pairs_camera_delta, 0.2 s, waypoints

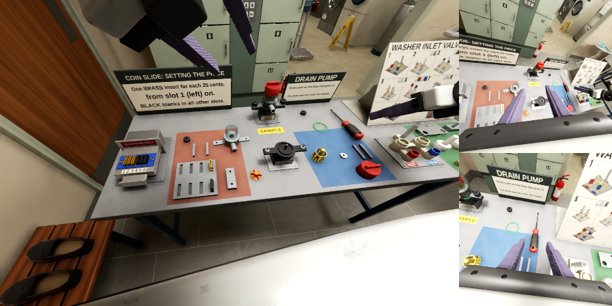R 512 -127 508, -8 3 100, 99 -11 8, 58. L 0 -155 241, 37 -10 92, 87 -31 -38, 54. Base. Head -13 52. Camera 450, 0 -62 -78

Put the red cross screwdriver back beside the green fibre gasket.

R: position x=+1 y=-4 z=-20 rotation rx=-0.2 ry=-0.1 rz=+0.0 | L: position x=+0 y=+0 z=+0 rotation rx=+0.1 ry=+0.0 rz=+0.0 | base forward=+0 left=+0 turn_left=+0.0
